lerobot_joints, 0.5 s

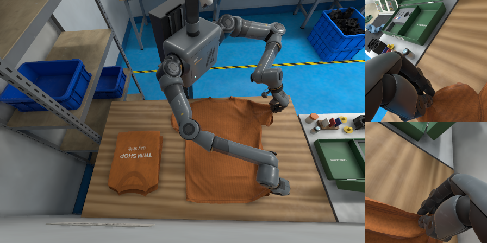R joints 59 40 -47 58 70 -57 -7, 756 -239 78, -6 -3 -100, 88 47 -6, 0, tips 18 44 121, 24 58 125, 6 55 124, -13 50 121. L joints 60 57 -65 123 46 -90 92, 545 98 148, -10 -3 -99, -96 -25 10, 0, tips 16 -45 120, 24 -56 124, 6 -55 124, -13 -50 121. Torso joints 594. Base. Camera 565 -568 957, -38 30 -87, 73 68 -8
{"right_j1.pos": 58.9, "right_j2.pos": 40.2, "right_j3.pos": -47.4, "right_j4.pos": 57.9, "right_j5.pos": 70.0, "right_j6.pos": -56.7, "right_j7.pos": -6.5, "right_grip.pos": 0, "right_thumb_x.pos": 17.7, "right_thumb_y.pos": 44.2, "right_thumb_z.pos": 121.1, "right_index_x.pos": 24.5, "right_index_y.pos": 58.1, "right_index_z.pos": 125.2, "right_middle_x.pos": 5.6, "right_middle_y.pos": 55.4, "right_middle_z.pos": 124.3, "right_ring_x.pos": -12.9, "right_ring_y.pos": 50.3, "right_ring_z.pos": 121.2, "left_j1.pos": 60.3, "left_j2.pos": 56.7, "left_j3.pos": -65.2, "left_j4.pos": 123.3, "left_j5.pos": 46.2, "left_j6.pos": -89.9, "left_j7.pos": 92.1, "left_grip.pos": 0, "left_thumb_x.pos": 15.7, "left_thumb_y.pos": -44.9, "left_thumb_z.pos": 120.3, "left_index_x.pos": 24.3, "left_index_y.pos": -56.1, "left_index_z.pos": 124.4, "left_middle_x.pos": 5.6, "left_middle_y.pos": -54.7, "left_middle_z.pos": 123.6, "left_ring_x.pos": -12.8, "left_ring_y.pos": -49.9, "left_ring_z.pos": 121.3, "t1.pos": 593.6, "forward.pos": 0.0, "left.pos": 0.0, "turn_left.pos": 0.0}

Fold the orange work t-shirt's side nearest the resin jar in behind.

{"right_j1.pos": 57.0, "right_j2.pos": 44.9, "right_j3.pos": -45.3, "right_j4.pos": 64.2, "right_j5.pos": 72.5, "right_j6.pos": -60.0, "right_j7.pos": -8.8, "right_grip.pos": 0, "right_thumb_x.pos": 22.8, "right_thumb_y.pos": 75.6, "right_thumb_z.pos": 101.8, "right_index_x.pos": 22.5, "right_index_y.pos": 32.4, "right_index_z.pos": 113.0, "right_middle_x.pos": 5.6, "right_middle_y.pos": 43.8, "right_middle_z.pos": 118.0, "right_ring_x.pos": -13.0, "right_ring_y.pos": 50.8, "right_ring_z.pos": 121.2, "left_j1.pos": 64.9, "left_j2.pos": 52.9, "left_j3.pos": -62.3, "left_j4.pos": 127.6, "left_j5.pos": 53.8, "left_j6.pos": -100.8, "left_j7.pos": 100.9, "left_grip.pos": 0, "left_thumb_x.pos": 21.9, "left_thumb_y.pos": -74.9, "left_thumb_z.pos": 102.2, "left_index_x.pos": 22.4, "left_index_y.pos": -32.5, "left_index_z.pos": 112.4, "left_middle_x.pos": 5.6, "left_middle_y.pos": -44.4, "left_middle_z.pos": 118.5, "left_ring_x.pos": -13.1, "left_ring_y.pos": -50.6, "left_ring_z.pos": 121.3, "t1.pos": 593.2, "forward.pos": 0.0, "left.pos": 0.0, "turn_left.pos": 0.0}
